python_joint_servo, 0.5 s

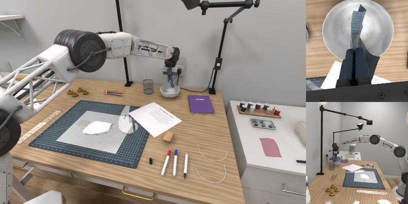R joints -23 25 38 47 0 70 -24, 1006 408 132, 0 0 -100, 73 -68 0, 2. Camera 384 -425 624, 41 73 -55, 86 -51 -3
arm.servo_j([-0.393, 0.431, 0.657, 0.825, -0.001, 1.229, -0.426])
arm.gripper.move(0.002)

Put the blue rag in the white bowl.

arm.servo_j([-0.392, 0.442, 0.675, 0.838, -0.001, 1.186, -0.427])
arm.gripper.move(0.004)
